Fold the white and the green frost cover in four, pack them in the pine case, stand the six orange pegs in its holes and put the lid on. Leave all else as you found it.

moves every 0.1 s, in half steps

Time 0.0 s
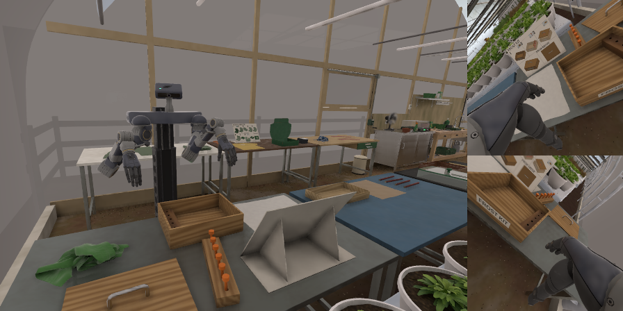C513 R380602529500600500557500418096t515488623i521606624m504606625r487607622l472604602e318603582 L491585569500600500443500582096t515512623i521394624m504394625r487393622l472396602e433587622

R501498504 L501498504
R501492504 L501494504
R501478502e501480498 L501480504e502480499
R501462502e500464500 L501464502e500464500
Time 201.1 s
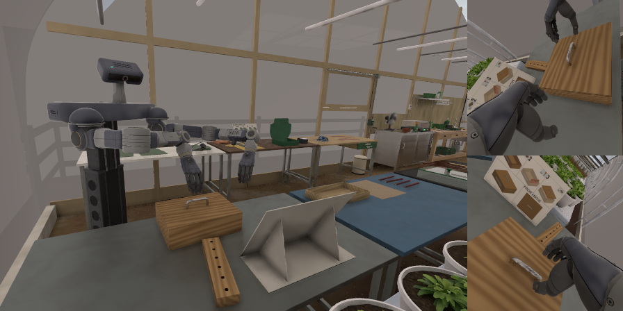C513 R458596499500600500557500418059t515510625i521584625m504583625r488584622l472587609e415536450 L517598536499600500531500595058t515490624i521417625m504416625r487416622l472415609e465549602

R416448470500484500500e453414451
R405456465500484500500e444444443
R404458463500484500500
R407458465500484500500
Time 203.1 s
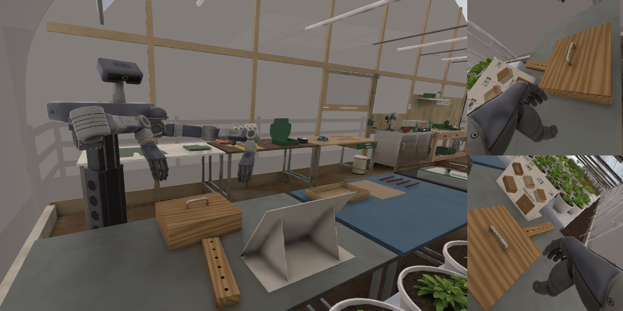C513 R423580485500600500573500432059t515510625i521584625m504583625r488584622l472587609e391520428 L517598536499600500531500595058t515490624i521417625m504416625r487416622l472415609e465549602

done
